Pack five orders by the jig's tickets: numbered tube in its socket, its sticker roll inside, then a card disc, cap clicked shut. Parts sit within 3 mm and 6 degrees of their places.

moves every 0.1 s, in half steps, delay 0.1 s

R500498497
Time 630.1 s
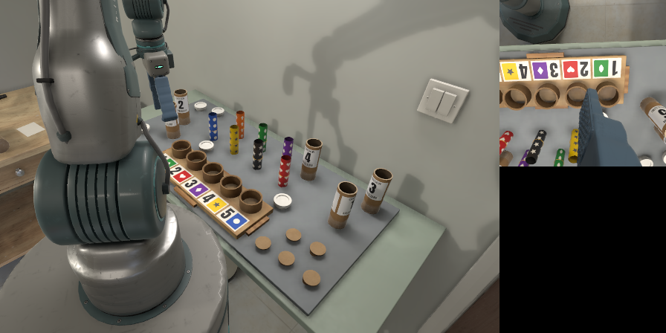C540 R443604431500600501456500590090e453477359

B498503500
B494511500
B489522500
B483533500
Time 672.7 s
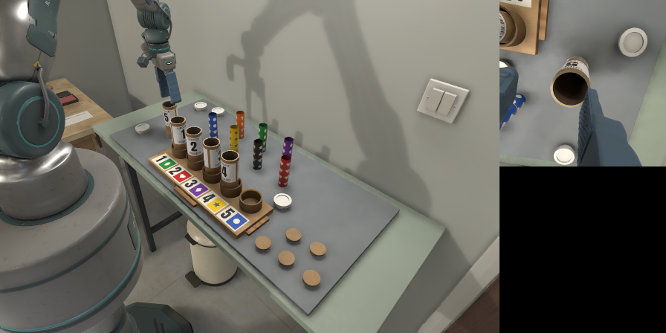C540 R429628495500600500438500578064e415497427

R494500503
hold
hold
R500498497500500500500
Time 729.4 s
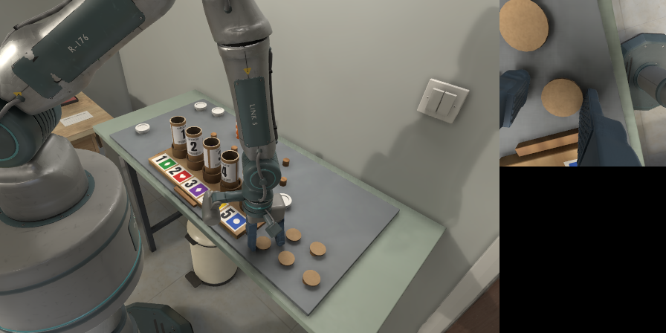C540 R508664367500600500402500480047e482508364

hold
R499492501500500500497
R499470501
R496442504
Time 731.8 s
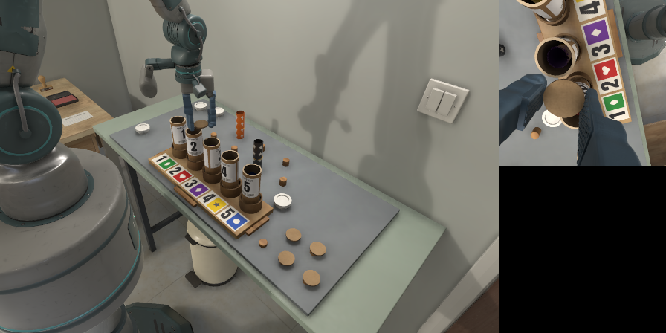C540 R460620437501600499402500481039e426478394

R428508575
R430510566
R445512550
R463514534
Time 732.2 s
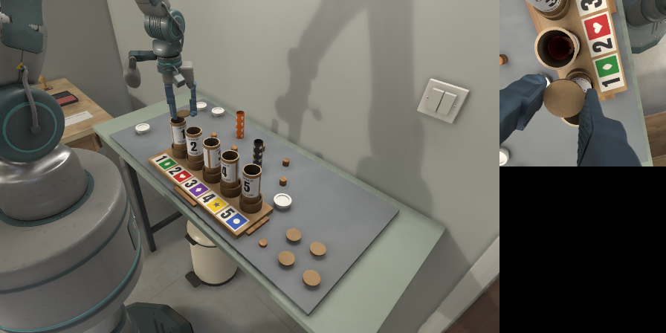C540 R445622453500600499402500480039e421481403

R482508516
hold
hold
hold
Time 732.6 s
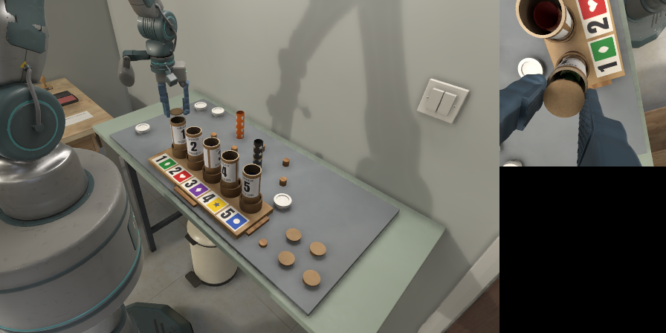C540 R442623456500600500402500480039e421482405

hold
hold
R498498496
R500498494
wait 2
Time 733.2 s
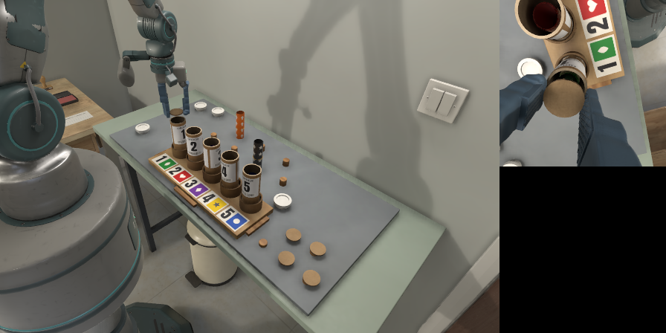C540 R442624456500600500402500480039e421482405

hold
R499508499
R499516499
R499516499
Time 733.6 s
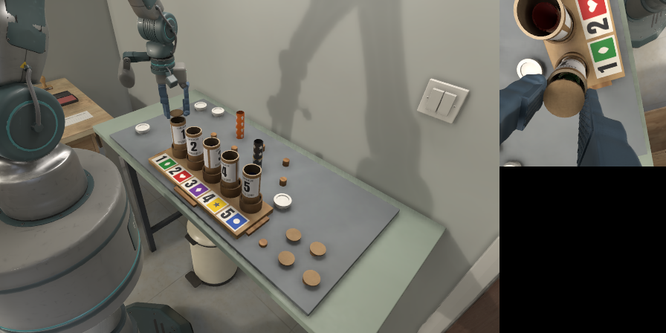C540 R442626456500600500402500480039e421483406

R498510496
R498506496
hold
hold
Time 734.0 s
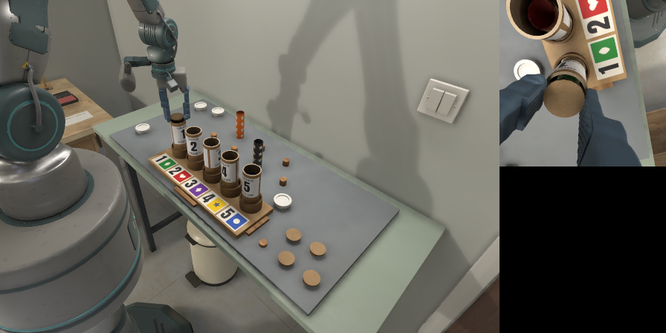C540 R442628456500600500402500480039e422483408

hold
R500496497500500500515
hold
hold
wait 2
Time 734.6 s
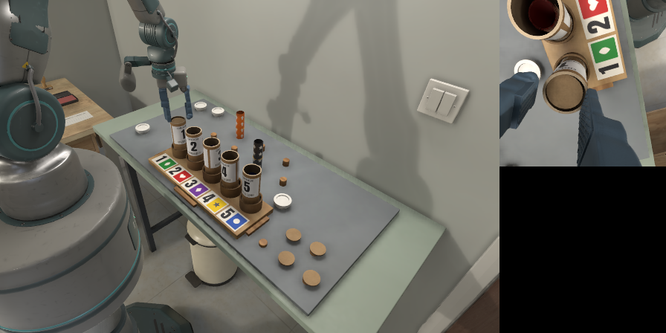C540 R442627456500600500402500480054e422483408

hold
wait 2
R503476491
R508452483
R527444465
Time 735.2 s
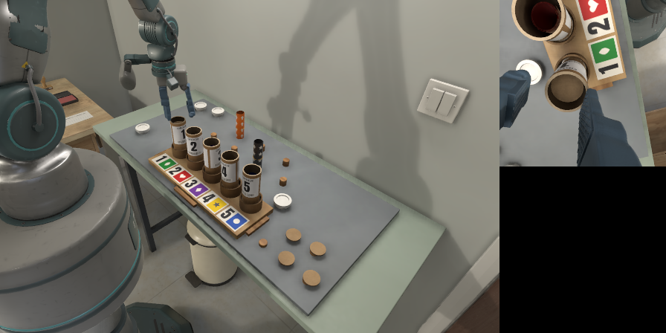C540 R443623455500600500402500480054e421481403

R549452447
R566466435
R573480428
R577492424
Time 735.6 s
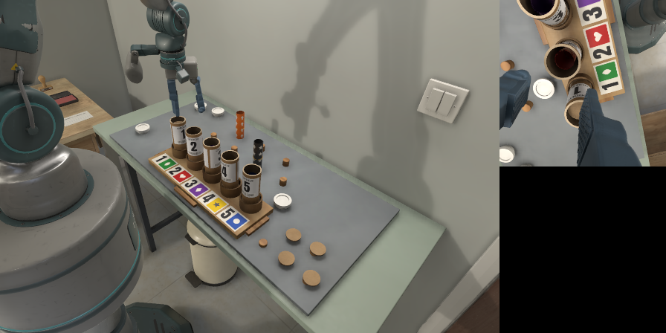C540 R456615442499600501402499480054e424476392

R578498422
R578504422
R578508422
R577508424
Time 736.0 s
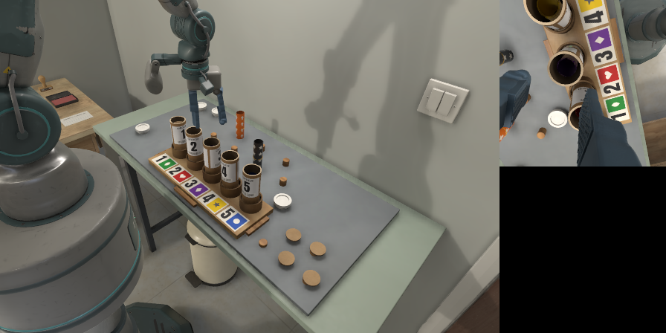C540 R472616426499600501402499480054e431476386

R577508424
R578508422
R578510422
R577508424
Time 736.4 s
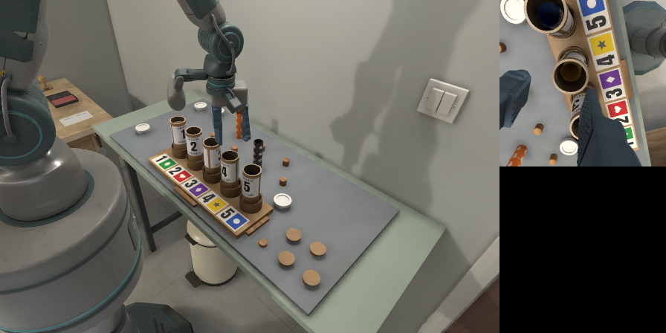C540 R489618410499600501402499480054e440478380

R577508424
R578510425
R578516425
R577524427
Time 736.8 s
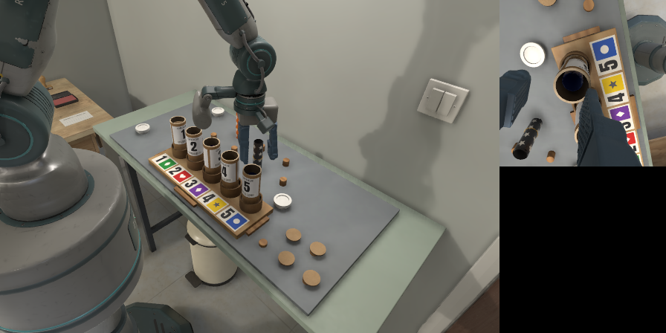C540 R506621394499600500402499480054e450482374

R573534428
R567548434
R560562441
R551578452
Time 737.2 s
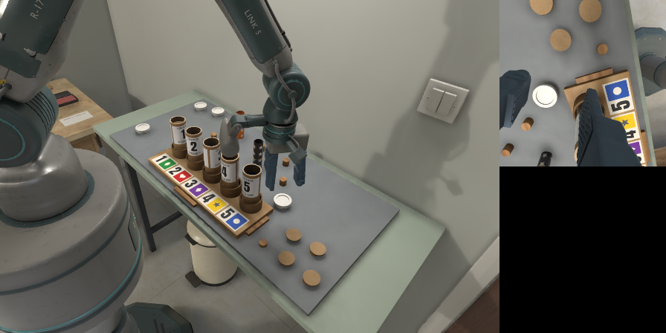C540 R520631380499600500402499480054e464490369

R540588463
R526592475500500497500
R515590484
R505572494
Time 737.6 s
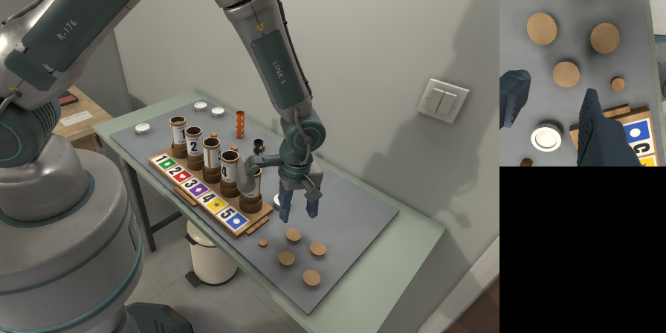C540 R527650373499600500402499480054e478504367

R501550499
R497524500
hold
hold
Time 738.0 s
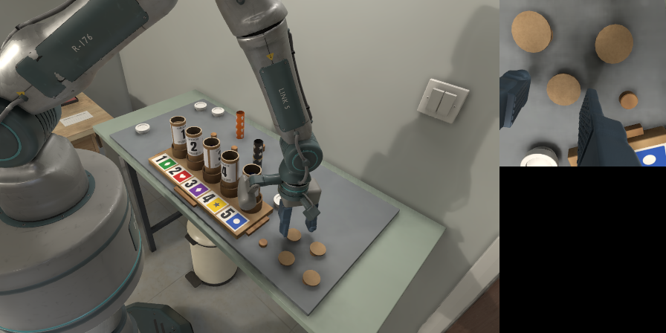C540 R527657373500600500402500480054e482509367

hold
R499498501
hold
R497498503
R496498504
hold
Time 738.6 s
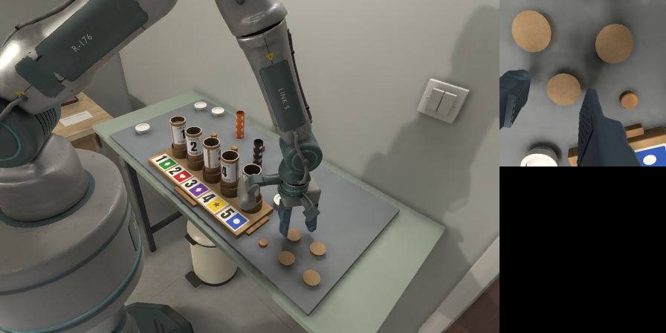C540 R527657373500600500402500480054e482509368

hold
hold
R499514501
R499528501
R499532501
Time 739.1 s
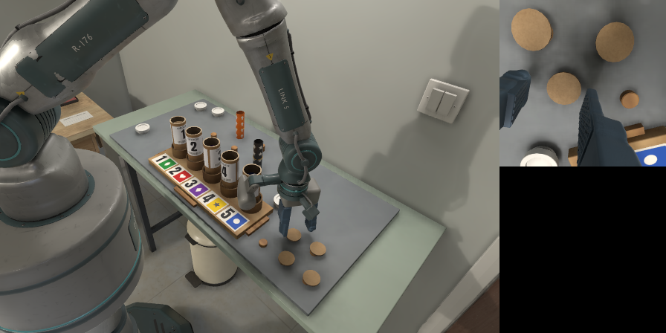C540 R527660374500600500402500480054e484511368

R501524501
R501512501
hold
hold
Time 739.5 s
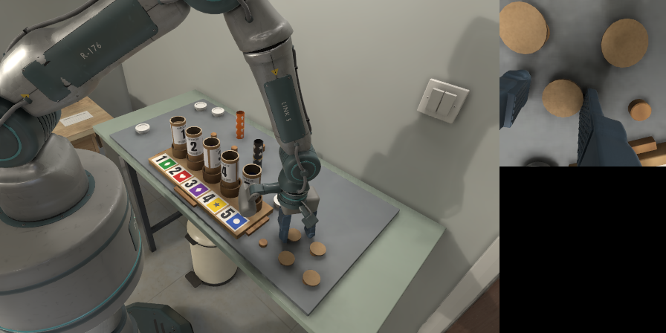C540 R528664374500600500402500480054e486514368

hold
hold
R497498500500500500483
hold
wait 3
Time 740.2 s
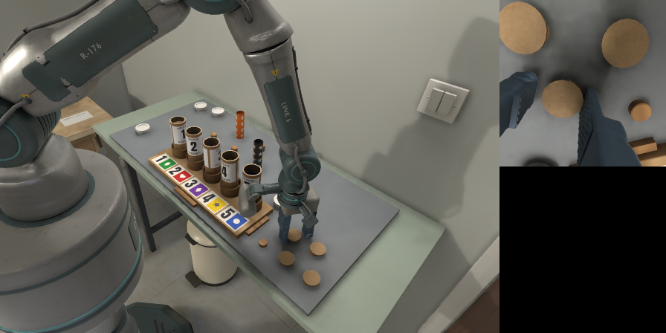C540 R528664374500600500402500480038e486514368

hold
R497482503
R497456503
R493428504
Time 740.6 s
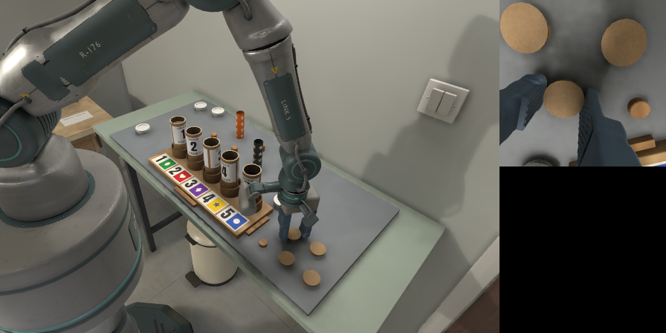C540 R528660374500600500402500480039e484511368

R486406509
R478396518
R473396526
R463406534
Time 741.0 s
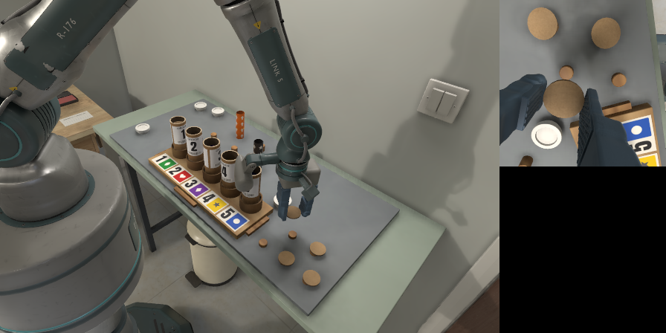C540 R524640377501600500402501480039e471496369

R455416543
R444428551
R434440559
R429452565
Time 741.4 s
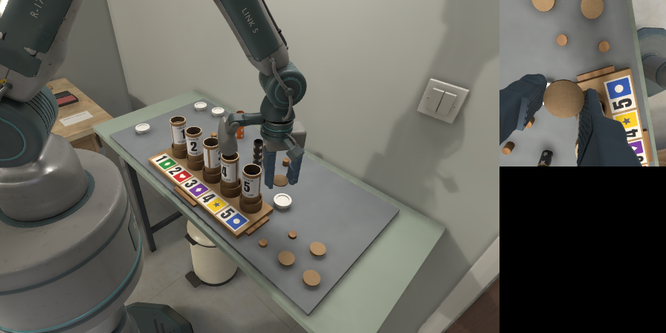C540 R513624388501600500402501480039e455485372

R423464571
R420478574
R419488575
R419496575
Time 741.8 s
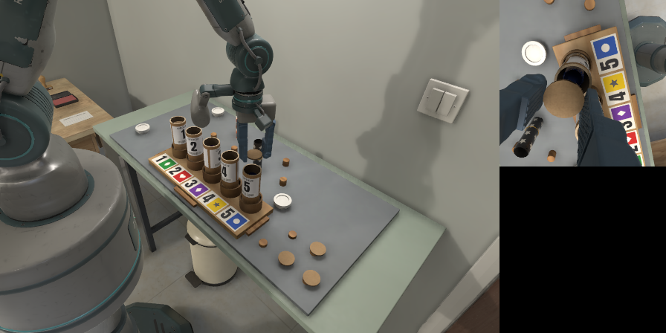C540 R497619403501600500402501481039e443479378

R418500574
R419502575
R418504574
R419506575
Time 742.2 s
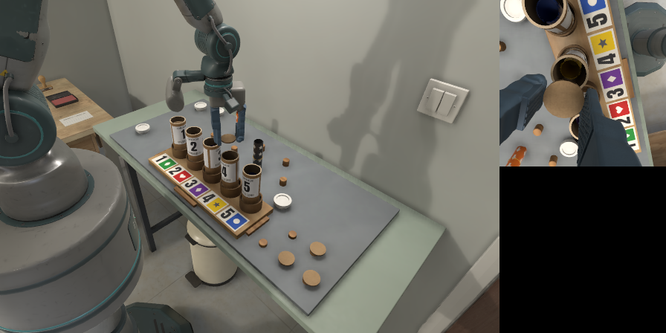C540 R480619419501600500402501481039e435478385

R419506575
R420508574
R425510569
R435512557
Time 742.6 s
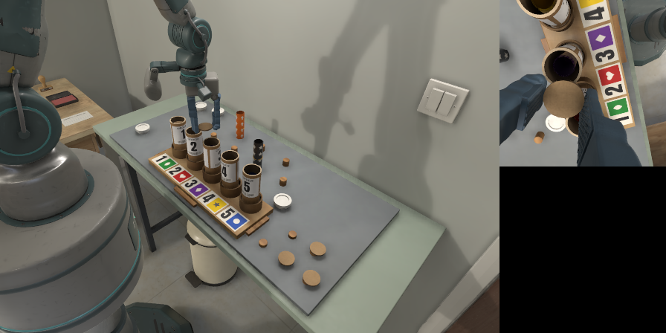C540 R463621435501600500402501481039e429478393

R453514541
R474510525
R490504510501500501500
R497500500
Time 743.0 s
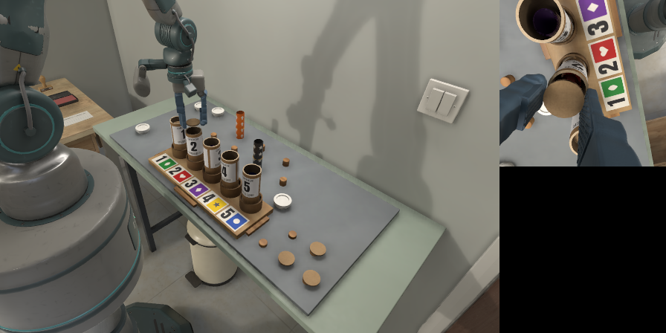C540 R457623442500600500402500480039e427480397

hold
hold
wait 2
R500498494
hold
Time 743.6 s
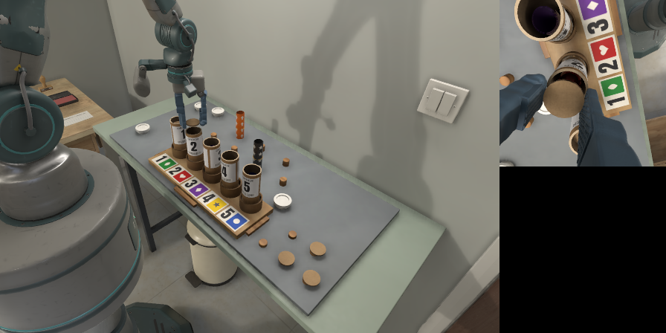C540 R457624441500600500402500480039e428480397

hold
hold
R497506497
R497516497
R497518497
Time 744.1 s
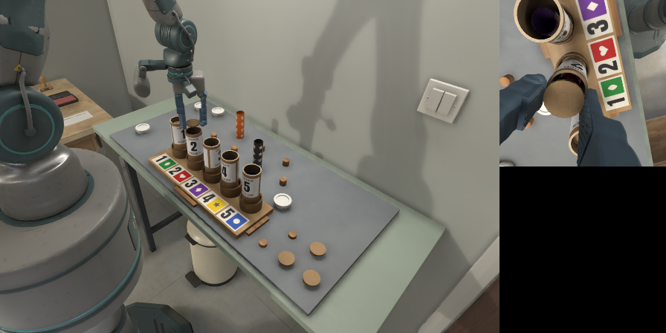C540 R456625441500600500402500480039e428480399

R500512497
R498504496
R498500496
hold
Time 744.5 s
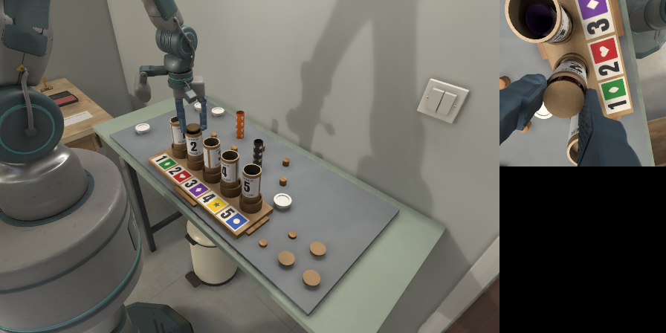C540 R456627441500600500402500480039e429481400

hold
R499498499500500500515
hold
hold
hold
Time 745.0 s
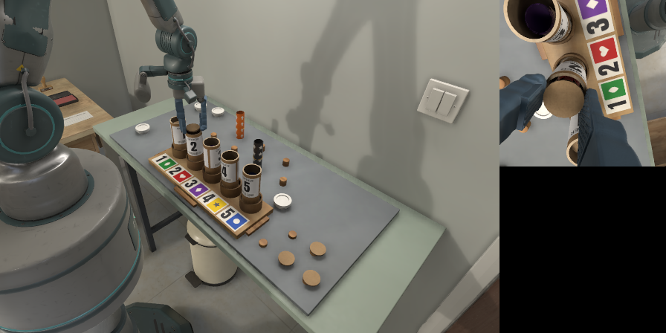C540 R456628441500600500402500480053e429481400

hold
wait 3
R501474490
R508452480
R524450460
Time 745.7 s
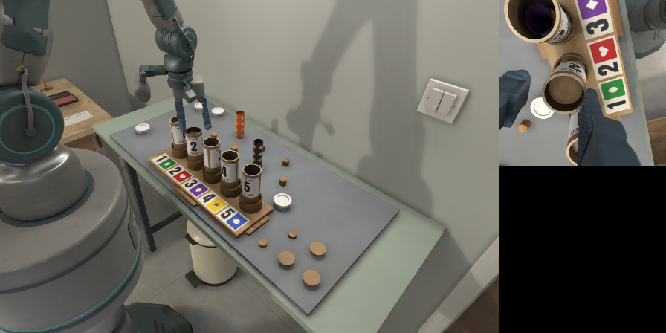C540 R457624440500600500402500480054e427479396

R542464441
R557484424
R564500414
R568508410
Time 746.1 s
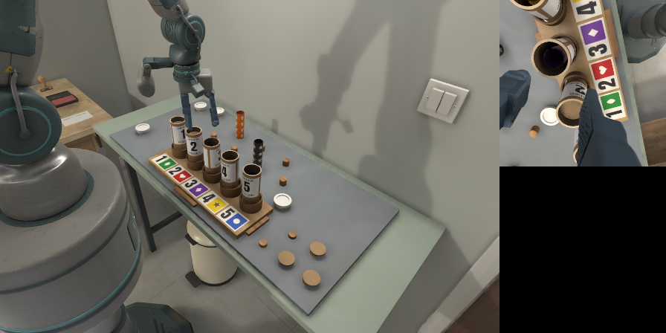C540 R466619427500600501402500480054e430476386

R568512407
R568512407
R569512408
R569512408
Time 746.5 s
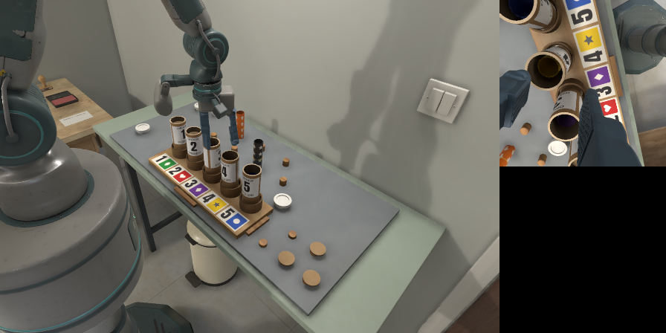C540 R483621406499600501402500480054e438477379

R569514408
R569516408
R568520410
R566524411
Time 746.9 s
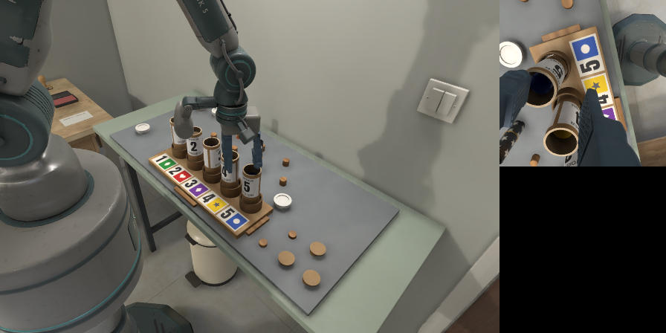C540 R496625389499600501402500480054e449481371

R566530411
R565538413499500499500
R561548417
R555560426
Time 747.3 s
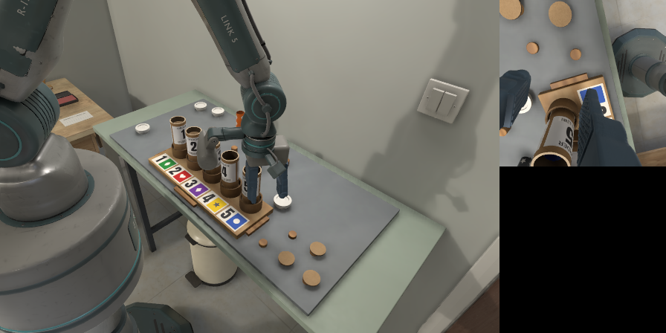C540 R510632370499600501402499480054e462488363

R550570435
R539578449
R527582465
R514570483
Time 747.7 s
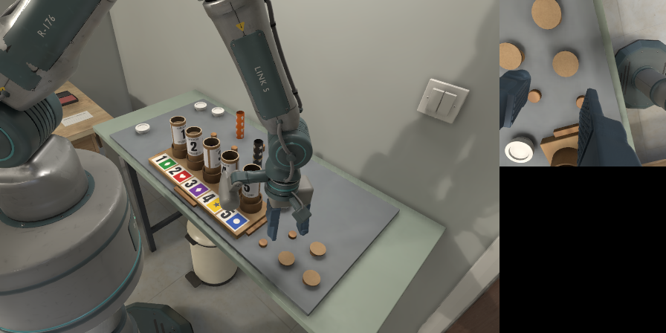C540 R520647357499600501402499480054e476501357

R504552493
R499526499
hold
hold
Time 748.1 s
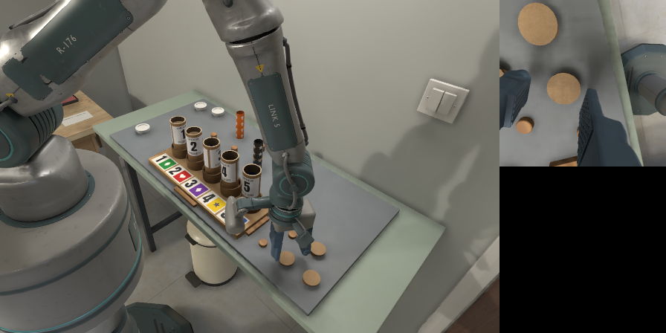C540 R521657355500600500402500480054e481506356

hold
hold
R497498503
R496498504
hold
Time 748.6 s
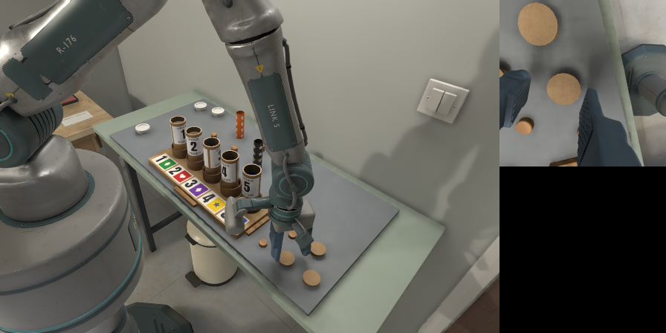C540 R521657356500600500402500480054e481506356

hold
hold
R497514500
R499530501
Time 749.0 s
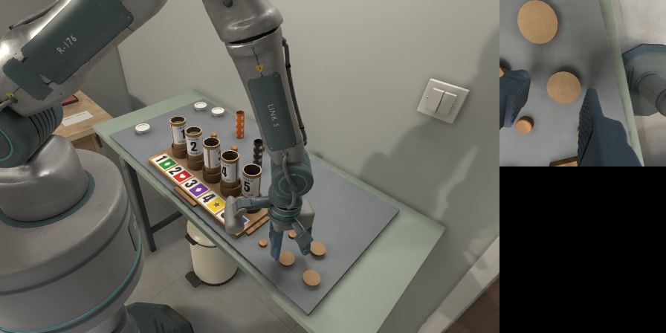C540 R521659356500600500402500480054e481507356

R501534501
R501526501
R499512501
hold
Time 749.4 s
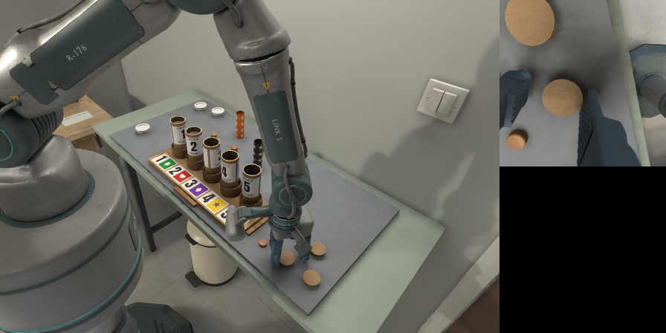C540 R522664356500600500402500480054e485512356

hold
hold
R499498501500500500483
hold
hold
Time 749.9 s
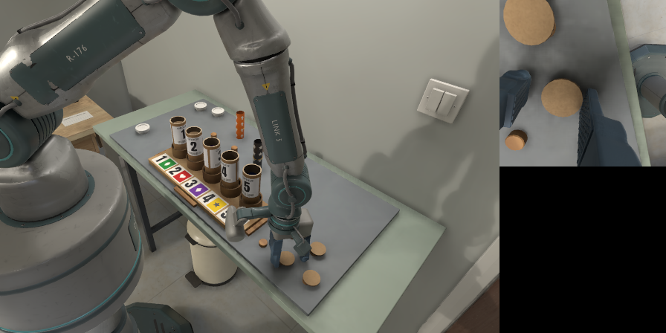C540 R522664356500600500402500480044e485512356

hold
R497492500
R497472500
R494446503
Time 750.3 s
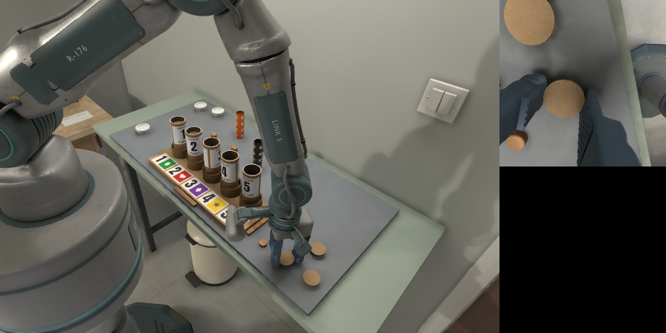C540 R522663356500600500402500480039e484510356

R489420512
R484404520
R476404532
R469410542
